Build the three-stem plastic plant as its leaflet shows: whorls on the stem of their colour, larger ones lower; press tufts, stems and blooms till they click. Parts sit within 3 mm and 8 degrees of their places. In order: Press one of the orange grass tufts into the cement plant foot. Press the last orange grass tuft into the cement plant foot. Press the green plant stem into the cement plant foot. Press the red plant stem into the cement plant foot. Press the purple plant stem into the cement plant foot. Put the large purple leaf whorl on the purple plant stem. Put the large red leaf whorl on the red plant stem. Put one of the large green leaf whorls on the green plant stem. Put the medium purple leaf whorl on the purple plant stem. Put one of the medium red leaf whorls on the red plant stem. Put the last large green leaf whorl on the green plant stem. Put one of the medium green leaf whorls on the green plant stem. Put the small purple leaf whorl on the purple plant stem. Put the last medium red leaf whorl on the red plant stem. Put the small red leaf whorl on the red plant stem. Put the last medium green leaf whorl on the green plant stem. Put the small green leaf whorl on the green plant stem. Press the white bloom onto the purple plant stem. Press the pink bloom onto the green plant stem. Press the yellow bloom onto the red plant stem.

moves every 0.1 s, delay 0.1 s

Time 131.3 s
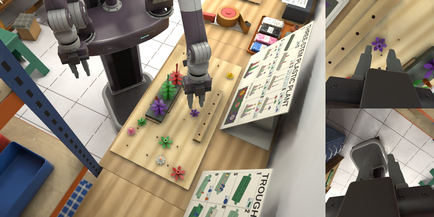C560 R421687400503599487403499475031e410581456 L528702372503597474401499485032e512604440

L501519496
L500516497
L500510498
L500506499
hold
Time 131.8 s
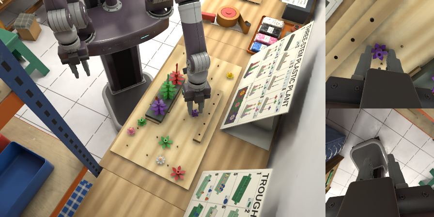C560 R421687400503599487403499475031e410581456 L529711370503597474401499485032e513609435

hold
L500499501499500500468
hold
hold
hold
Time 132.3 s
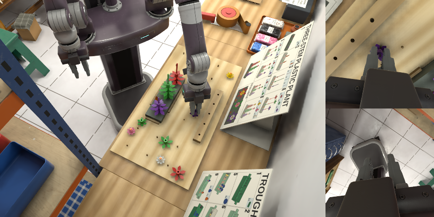C560 R421687400503599487403499475031e410581456 L529711370503596474401499485012e513609435

L499497501
L498489501
L496478501500501500500
L488467501
L479460501501502500500
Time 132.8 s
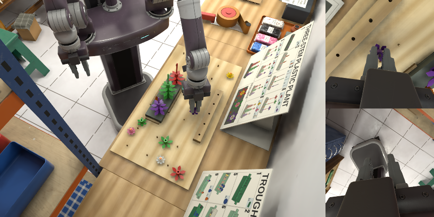C560 R421687400503599487403499475031e410581456 L528705370503596473401499486012e513607437

L472458502501503500500
L468458501500503500500
L464461501500503500500
L461465501
L458470501501502501500
